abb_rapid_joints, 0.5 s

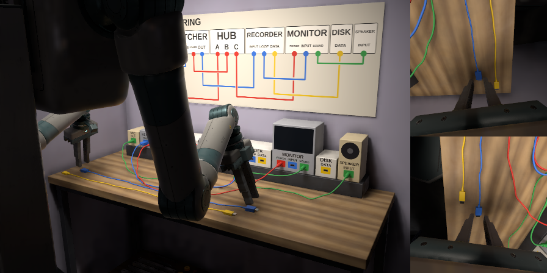R joints 13 -6 -25 101 -18 -109 98, 536 -104 47, 20 -24 -95, 97 21 15, 30. L joints -7 25 29 106 12 -98 78, 382 635 46, 10 30 -95, -97 -17 -15, 29. Torso joints 923. Base. Camera -336 -777 515, 69 68 -24, 70 -72 -3
T_ROB_R: MoveAbsJ [13.0,-5.8,-25.2,100.6,-18.4,-109.3,97.9], vmax, fine, tool0;
T_ROB_R: g_MoveTo 29.5;
T_ROB_L: MoveAbsJ [-7.1,24.9,29.3,105.9,12.3,-98.1,78.4], vmax, fine, tool0;
T_ROB_L: g_MoveTo 28.8;
Set_torso [923.4];
Set_base [0.0,0.0,0.0];

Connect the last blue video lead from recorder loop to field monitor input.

T_ROB_R: MoveAbsJ [12.9,-5.9,-25.3,100.9,-18.3,-109.1,97.8], vmax, fine, tool0;
T_ROB_L: MoveAbsJ [-7.2,25.0,29.5,105.9,12.3,-98.2,78.4], vmax, fine, tool0;
